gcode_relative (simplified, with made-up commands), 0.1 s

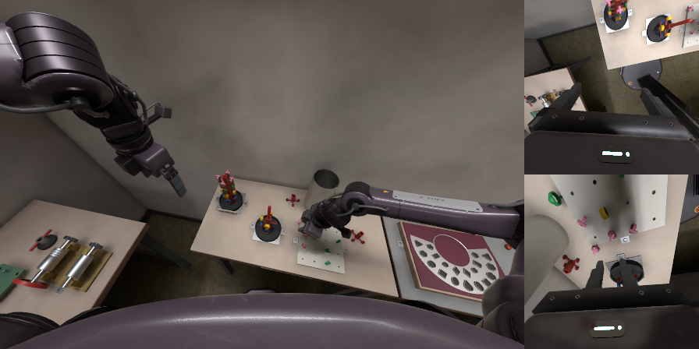R 394 -165 104, 21 23 -95, -89 45 -8, 29. L 394 241 404, 0 0 -100, -50 -87 0, 110. Base. Camera 131 -1 756, 62 -1 -78, -2 -100 0

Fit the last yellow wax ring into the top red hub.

T1 G91 G1 X-3.1 Y-9.9 Z-5.5 A0.0 B0.6 C-7.4 S28.7
